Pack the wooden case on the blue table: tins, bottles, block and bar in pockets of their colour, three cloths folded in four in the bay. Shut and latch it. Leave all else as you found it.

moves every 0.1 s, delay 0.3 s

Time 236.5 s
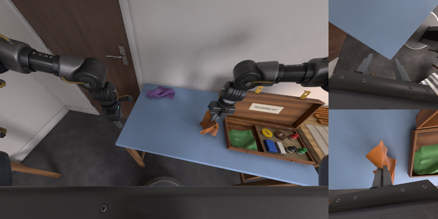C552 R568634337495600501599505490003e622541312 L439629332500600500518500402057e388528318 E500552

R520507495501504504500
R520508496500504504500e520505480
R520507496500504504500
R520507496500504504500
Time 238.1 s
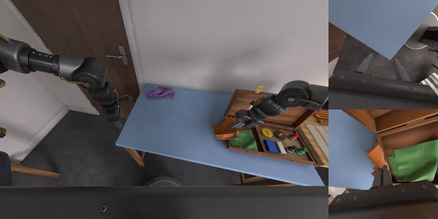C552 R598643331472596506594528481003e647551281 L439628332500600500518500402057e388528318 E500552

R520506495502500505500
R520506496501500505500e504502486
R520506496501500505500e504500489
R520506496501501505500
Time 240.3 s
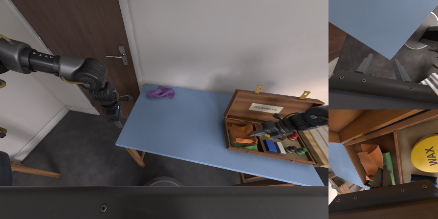C552 R628656325449585510584552483003e653558266 L439629332500600500518500402057e388528318 E500552

R502501496
R501500498500500501500
hold
hold
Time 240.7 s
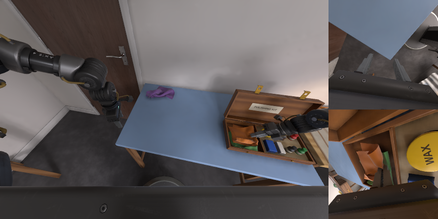C552 R629657324447584511582554484003e653559265 L438629332500600500518500402057e388528318 E500552

hold
R500500500500500500510
R500499500500500500512
hold
R500498500500500500508
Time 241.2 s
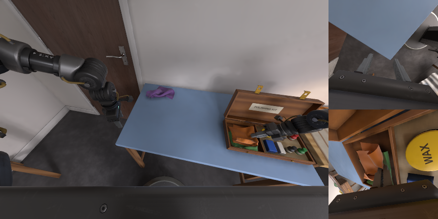C552 R629657323446583511582555484003e654559265 L439629332500600500518500402057e388528318 E500552

R500498500
R501497500
R504493499
R509488499
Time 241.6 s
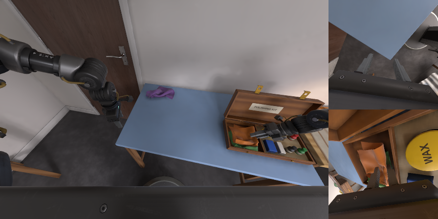C552 R629656323446583511582555484022e654559265 L439629332500600500518500402057e388528318 E500552

R512481498
R513477497500500499503
R509476497500498495500
R505478497499496491506
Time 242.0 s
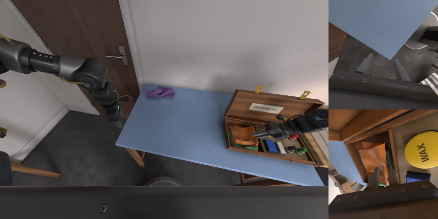C552 R632653323446584511582555483022e654557263 L439629332500600500518500402057e388528318 E500552

R500480497499494488500
R497481497498494486503
R494482497498494485500
R491482498498493484503
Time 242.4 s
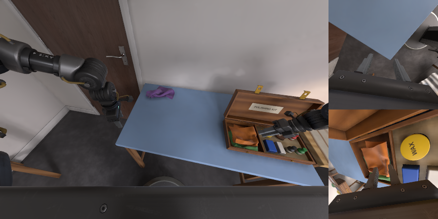C552 R635645322452587509586549486028e655554260 L438629332500600500518500402057e388528318 E500552

R487484498499493485500
R482484499499493485503
R477487499499494485500e495489515
R473488500499493485500e493486523
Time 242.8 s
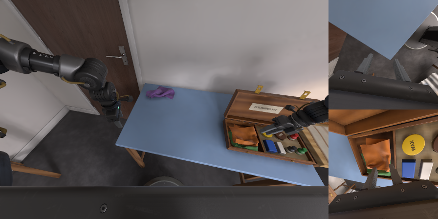C552 R633639321467594505594533491034e655552259 L439629332500600500518500402057e388528318 E500552

R471491500499494486500
R473494500499495489503
R478497500499497492500
R483498500499498495500
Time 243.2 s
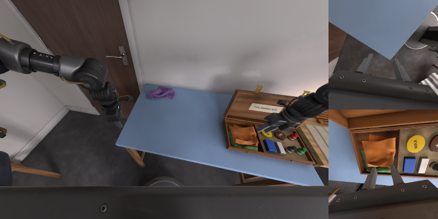C552 R624633321489599502599511501037e653548267 L438629332500600500518500402057e388528318 E500552

R490499500
R496500499500499499500
hold
hold
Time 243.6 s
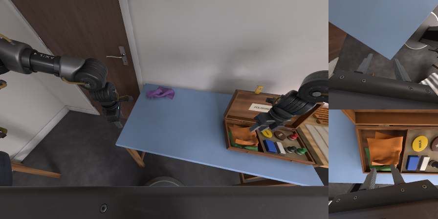C552 R617632321499600501600501505040e651546273 L439629331500600500518500402057e388528318 E500552

R500500500
R500501504500501500496
R500504509502502500500
R501508515504504500492
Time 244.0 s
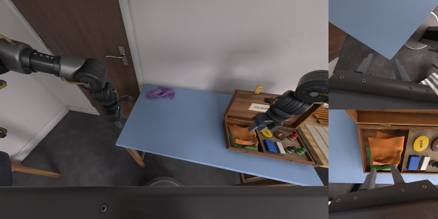C552 R615632321500600501600500506040e650546274 L439629332500600500518500402057e388528318 E500552

R502512521506506500491
R502516525507508499492
R502519527508509499492
R502521526509509499492e496506509
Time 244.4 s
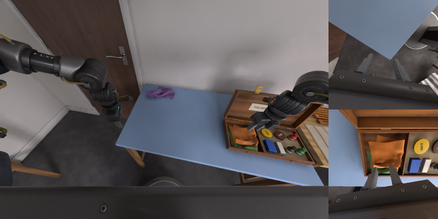C552 R616635326500600505600500501027e650547276 L439629332500600500518500402057e388528318 E500552

R502521525510509500492
R502522522510509500493
R502524520509509499496
R502526518507507499497
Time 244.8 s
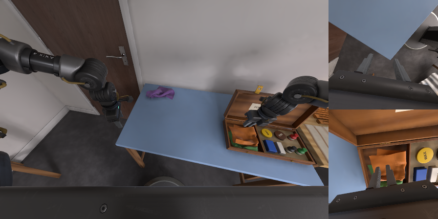C552 R617642336502599515599499489011e648549280 L439629331500600500518500402057e388528318 E500552

R501528517504504500497
R501527513502501500500
R500524508
R500519503
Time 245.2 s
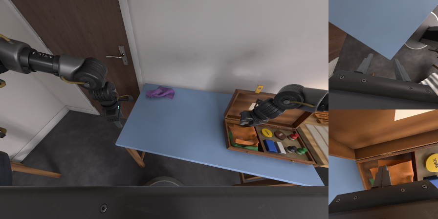C552 R617652343505597524598500480000e646554284 L438629332500600500518500402057e388528318 E500552

R499514501
R500509500
R500505500
R500503500
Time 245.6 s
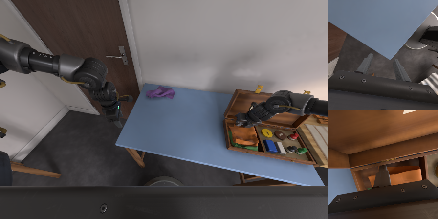C552 R617660345505597524598500480000e644558287 L438629332500600500518500402057e388528318 E500552

hold
R500503500
hold
hold
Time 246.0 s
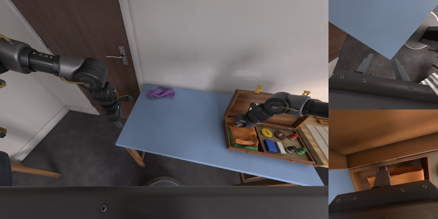C552 R617661346505597525598500480000e644558287 L439629332500600500518500402057e388528318 E500552

hold
R500502500
R499502500
R498502499e498498503
R497502499
R495502499
R494502499
R493502499
R492502499
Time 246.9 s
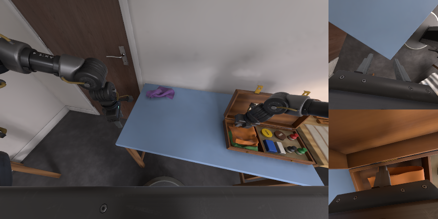C552 R616661345505597525598500480000e644558288 L439629332500600500518500402057e388528318 E500552

R491502499
R489502499
R489501499
R493497499
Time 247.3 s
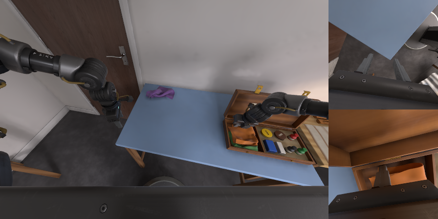C552 R614661345505597525598500480000e643558289 L439629332500600500518500402057e388528318 E500552

R498491500
R500483500
R500478497
R498474493
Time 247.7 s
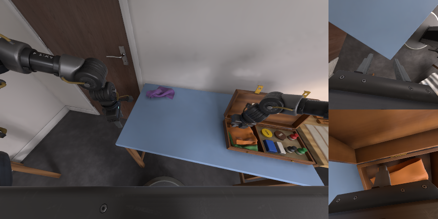C552 R611659345505597525598500480000e642558290 L439629331500600500518500402057e388528318 E500552

R498473489499499500508
R497473488498497500500e505485492
R497475486496494500514e504485492
R495476485494491500500e501485497
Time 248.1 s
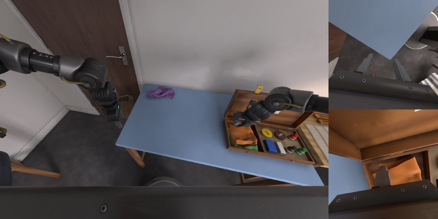C552 R611652343505597525598500480000e644555288 L439629332500600500518500402057e388528318 E500552

R494477483492488500509
R493478482491487500500
R492479480491487500509
R491480479491487500500
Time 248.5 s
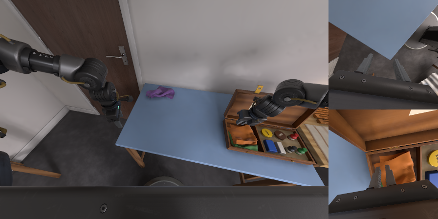C552 R609641337503598519600499491023e646548284 L439629332500600500518500402057e388528318 E500552

R490481478492486500506
R491484480492488500500
R492487482494490500500
R494491487495493500500
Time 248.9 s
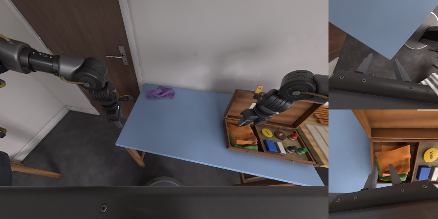C552 R606633329500600508600499509038e646544284 L438629332500600500518500402057e388528318 E500552

R496494490496495500500
R498497495
R499499498499499500503
hold
